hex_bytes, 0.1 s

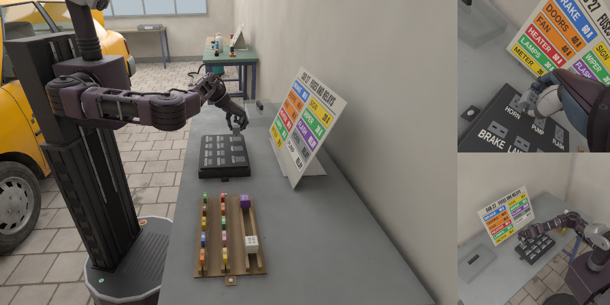R 20 435 916, -1 100 0, 100 1 5, 23, tips 13 20 105, 20 56 105, 5 56 105, -9 35 47, -18 35 43. Base. Camera 526, -1 51 86, 100 2 0

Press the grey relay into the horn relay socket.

80E7F981D800800800E58800800800800800800800800800800800800800800800800800800
